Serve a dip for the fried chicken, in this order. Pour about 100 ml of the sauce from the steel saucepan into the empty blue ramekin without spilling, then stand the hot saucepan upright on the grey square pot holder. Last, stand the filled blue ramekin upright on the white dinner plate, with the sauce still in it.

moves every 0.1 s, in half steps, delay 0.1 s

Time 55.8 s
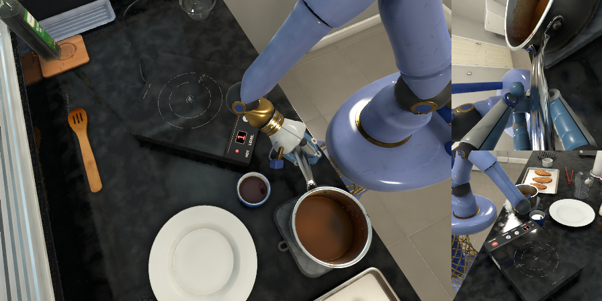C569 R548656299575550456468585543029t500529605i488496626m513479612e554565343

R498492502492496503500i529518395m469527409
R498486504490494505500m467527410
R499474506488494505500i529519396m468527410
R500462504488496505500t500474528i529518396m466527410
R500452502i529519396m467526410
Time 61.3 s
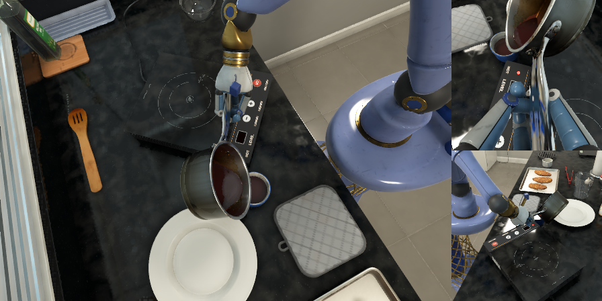C569 R494647321490575434412524541029t500529601i487496625m514479611e570558356

Ri529524403m464519416
Ri529525403m466519416
Rt500482524i529524403m466518416
Ri529525403m464519417
Rt500482524i529524403m466519416
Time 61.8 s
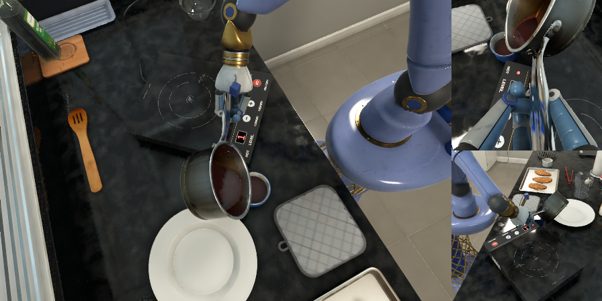C569 R494647321490575434412525541029t500529601i487496625m514479611e570558356

Ri529525403m465519416
Rt500482525i529524403m466519416
Rt500482524i529525403m467518416
Rt500478527i529524403m465519416
Rt500479526i529525403m466519416
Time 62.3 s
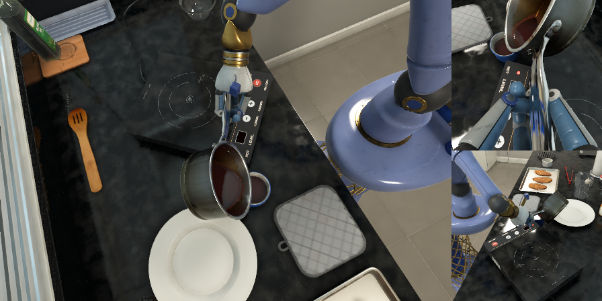C569 R494647321490575434412525541029t500529603i487496625m514479611e570558356

Rt500478527i529524403m467518416
Rt500478527i529525403m465519416
Rt500478528i529524403m467518415
Rm466519416
Rt500478528m467519415
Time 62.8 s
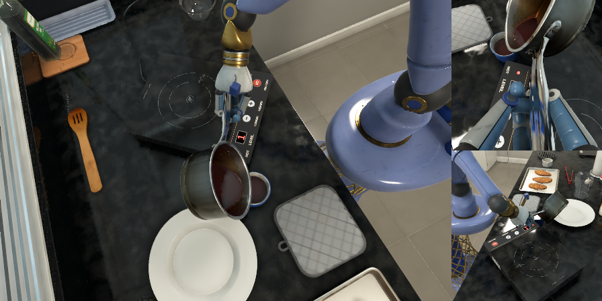C569 R494647321490575434412525541028t500528601i487496625m514479611e570558356

Rm468518415
Rm466519416
Rt500478528m467519415
Rm468517415
R502496502492500505500m466519416
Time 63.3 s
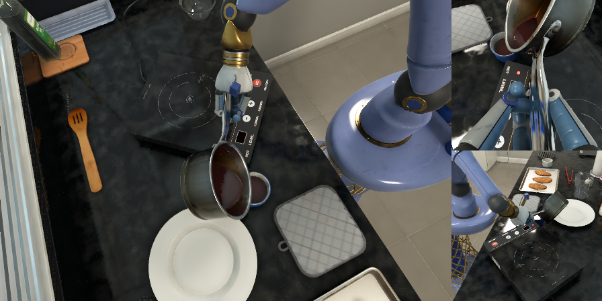C569 R494647321490575434412525541029t500529602i487496625m514479611e570558356

R502496502491500507500m468518415
R502494502491500509500t500477528m466519416
R502494502491500511500t500477527m468519415
R504494502491500513500t500478526m468518415
R504494500491498513500t500478527m466519416
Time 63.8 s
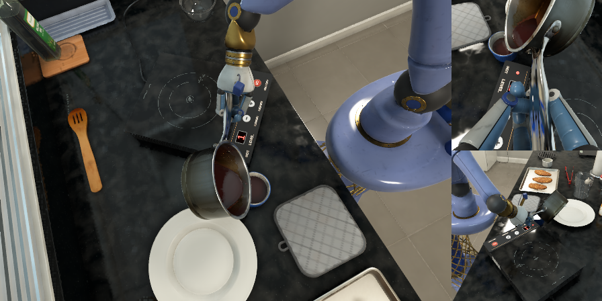C569 R494647321486574434411520541029t500529603i487496625m514479611e571557356

R504496502491498513500t500482524i529525403m468519415
R504496502491500513500t500481524i529524403m468518415
R504494502491500511500t500481525i529525403m466519416
R504494500491500511500t500482525i529524403m468518415
R502496502491500511500t500482525m468517415
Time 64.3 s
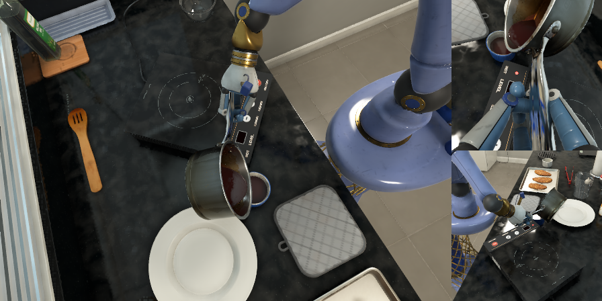C569 R495646321480572433409512540029t500529601i487496625m514479611e574556355

R502496502491500509500m468519415
R504496502491498509500m468517415
R504494502493498509500m466519416
R502494502493500509500t500482525m468519415
R502496502491500507500m468517415
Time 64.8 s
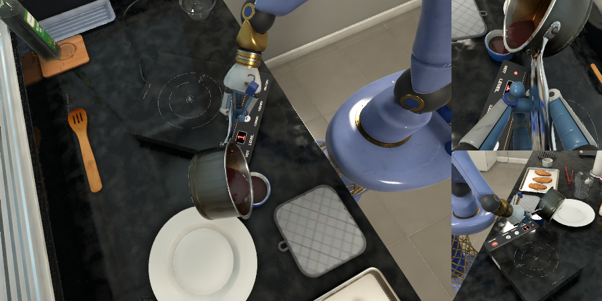C569 R495646321475570433408506540029t500529602i487496625m514479611e576555355

R502496502490500505500m466518416
Rm469517415
Rt500481525m467519415
R500494500492500503500m468519415
Rt500482524m469517415
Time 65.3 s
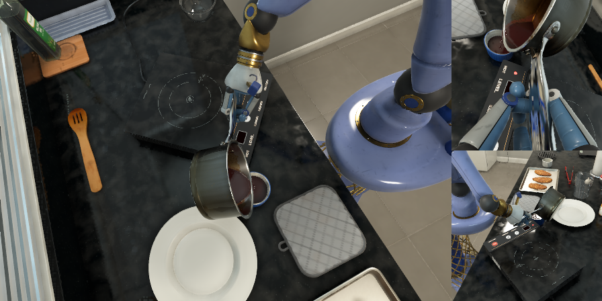C569 R495646321474569432408504540029t500529603i487496625m514479611e577555355

Rt500479527m466519416
Rt500478526i529525403m468519415
Ri529524403m468517415
R502496502t500479526i529525403m466519416
Rt500478528i529524403m468518415
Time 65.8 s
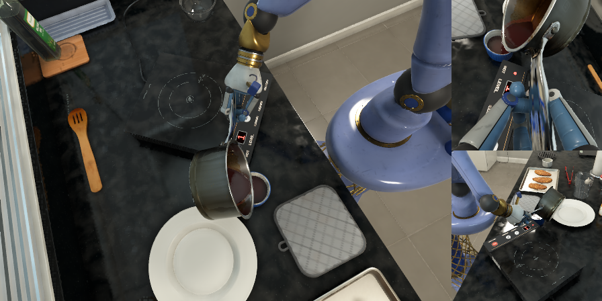C569 R495646321474569432408504540029t500528601i487496625m514479611e577555355

Rm469517415
Rm467518415
Rm469517415
Rm467519415
Rm468519415
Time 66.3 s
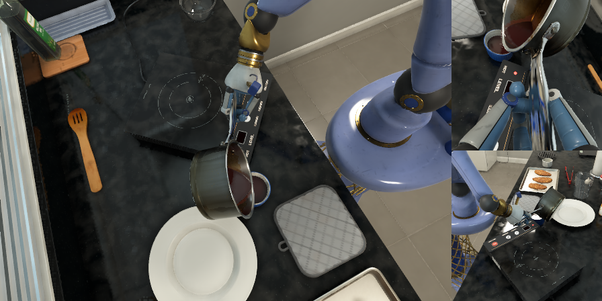C569 R495646321474569432408504540029t500528602i487496625m514479611e577555355

Rm469517415
Rt500478528m467519415
Rt500478527m468519415
Rt500478528m469517415
Rt500478527m467519415
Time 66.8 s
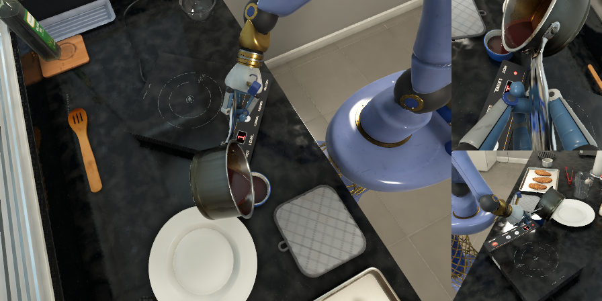C569 R495646321474569432408504540029t500529602i487496625m514479611e577555355

Ri529525403m468518415
Ri529524403m469517415
Rt500482523i529525403m467518415
Rt500478527i529524403m469518415
Rt500482523i529525403m467519415
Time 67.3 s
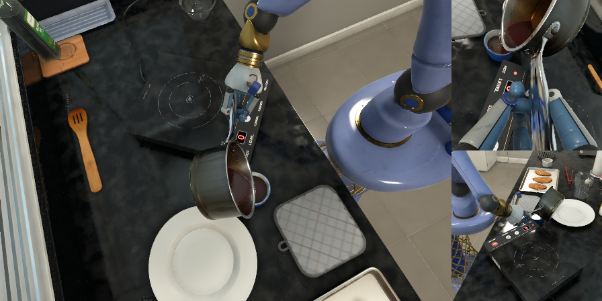C569 R495646321474569432408504540029t500529603i487496625m514479611e577555355

Ri529524403m469519415
Rt500482525i529525403m469517415
Ri529524403m467519415
Rt500482525m468518415
Rt500482525m469517415
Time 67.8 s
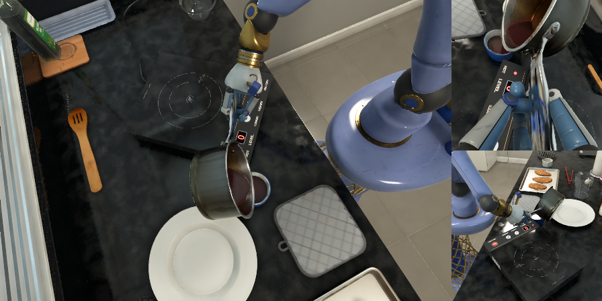C569 R495646321474569432408504540029t500529601i487496625m514479611e577555355

Rm467518415
Rm469518415
Rm469517415
Rm467518415
Rt500482525m469517415
